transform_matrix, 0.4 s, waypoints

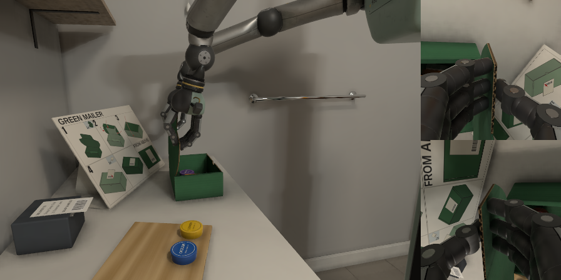R 773 -151 188, 28 26 -92, -87 -33 -36, 0, tips 0 -10 144, 23 5 146, 0 6 146, -23 7 146. L 651 110 196, 28 1 -96, 85 46 25, 0, tips 0 9 144, 23 -7 146, 0 -7 146, -23 -7 146. Base. Camera 416 783 355, 21 -95 -22, -98 -21 -2
right matrix: 0.399 -0.873 0.280 0.773 -0.907 -0.330 0.263 -0.151 -0.137 -0.358 -0.923 0.188; gripper: 0.000; thumb: 0.000 -0.010 0.144; index: 0.023 0.005 0.146; middle: 0.000 0.006 0.146; ring: -0.023 0.007 0.146
left matrix: -0.443 0.850 0.283 0.651 0.888 0.460 0.007 0.110 -0.124 0.254 -0.959 0.196; gripper: 0.000; thumb: 0.000 0.009 0.144; index: 0.023 -0.007 0.146; middle: 0.000 -0.007 0.146; ring: -0.023 -0.007 0.146
base: 0.000 0.000 0.000

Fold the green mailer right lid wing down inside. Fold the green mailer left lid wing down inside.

right matrix: 0.086 -0.955 0.284 0.761 -0.987 -0.043 0.154 -0.154 -0.135 -0.293 -0.946 0.189; thumb: 0.000 0.012 0.131; index: 0.023 -0.007 0.141; middle: 0.000 -0.007 0.141; ring: -0.023 -0.004 0.141
left matrix: -0.706 0.675 0.215 0.641 0.697 0.716 0.043 0.102 -0.125 0.180 -0.976 0.196; thumb: 0.000 -0.013 0.131; index: 0.023 0.004 0.141; middle: 0.000 0.005 0.140; ring: -0.023 0.005 0.141
